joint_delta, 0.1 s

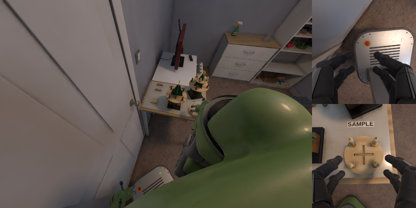R joints 62 -11 42 61 31 -76 92, 348 -629 848, 35 -34 -87, -70 -71 0, 89, tips 19 -53 147, 18 52 147, -18 52 147, -18 -52 147. L joints -3 -35 33 33 18 -33 87, 154 173 550, 5 -8 -100, -11 -99 8, 39, tips 18 28 147, 18 -28 147, -18 -28 147, -18 28 147. Torso joints 800. Base. Head -31 53. Camera 94 -40 1639, 51 -31 -80, -52 -86 0

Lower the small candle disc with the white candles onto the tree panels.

R500506486490494521490501t500500500i500500500m500500500r500499500 L500500500500500500501501i500500500m500500500r500500500 B500500500 E501500
